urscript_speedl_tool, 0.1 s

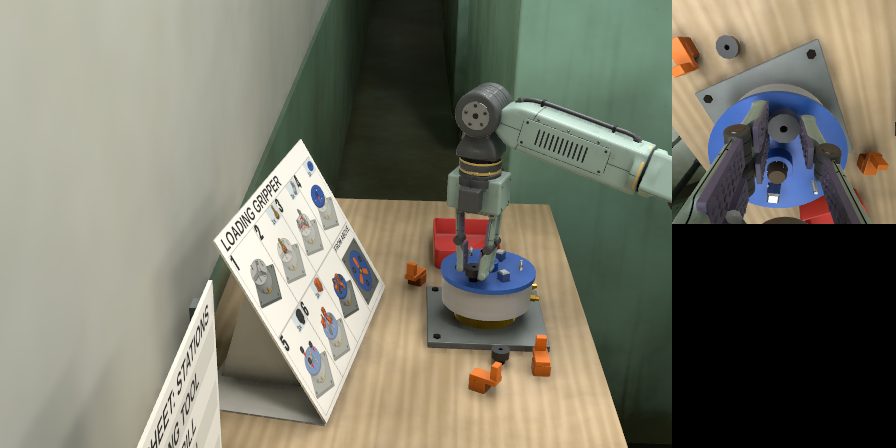R 216 666 1367, 0 100 -1, -89 0 46, 26. Base. Camera 1656, 0 40 92, 100 0 0

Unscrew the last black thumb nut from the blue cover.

speedl(in_tool([0.000, 0.000, 0.000, 0.01, 0.08, -1.97]), a=5)
rq_move(219)
set_base([0.000, 0.000, 0.00])
